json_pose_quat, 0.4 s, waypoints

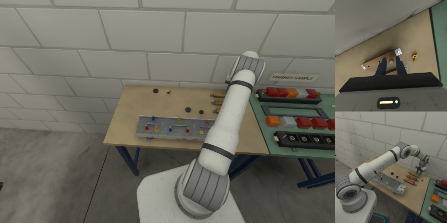R 584 -483 52, 0 0 -100, -63 -77 0, 26. Base. Head -15 52. Camera -3 129 747, 60 -16 -78, -27 -96 0
{"arm": {"position": [0.584, -0.483, 0.052], "rotation": [0.002, -0.942, 0.337, 0.001], "gripper": 0.026}, "base": [0.000, 0.000, 0.000], "head": [-0.269, 0.901]}

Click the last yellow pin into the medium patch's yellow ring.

{"arm": {"position": [0.584, -0.483, 0.041], "rotation": [0.001, -0.942, 0.337, 0.001]}, "base": [0.000, 0.000, -0.001], "head": [-0.268, 0.901]}
